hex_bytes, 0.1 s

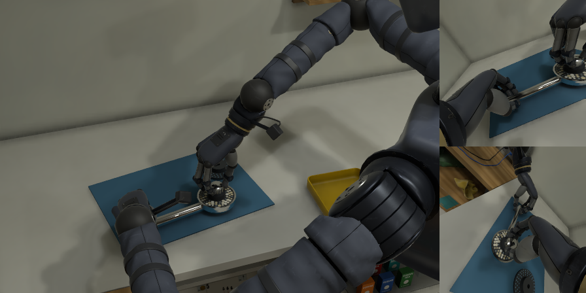R -1 865 1050, 0 100 0, -87 0 -49, 21, tips 16 29 124, 23 64 125, 6 66 125, -10 43 56, -22 42 51. L -146 901 972, 19 91 38, 45 26 -85, 13, tips 15 -31 124, 21 -58 125, 4 -59 124, -12 -59 122, -28 -56 109. Base. Camera 926, 0 58 81, 100 0 0

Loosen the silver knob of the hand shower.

7FC8057FB8007FA6C1EF0800800800800800800800800800800800800800800800800800800800800800FFA800800800800800800800800800800800800800800800800800800
